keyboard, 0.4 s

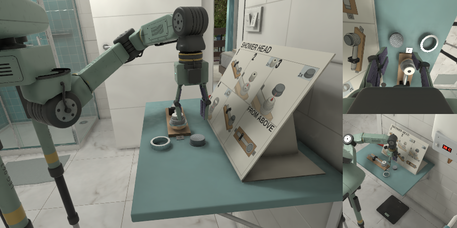R 45 237 574, -1 100 0, -99 -1 -14, 61. Camera 327, -2 38 92, 100 6 0

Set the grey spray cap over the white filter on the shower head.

> d11 f25 s17 e3
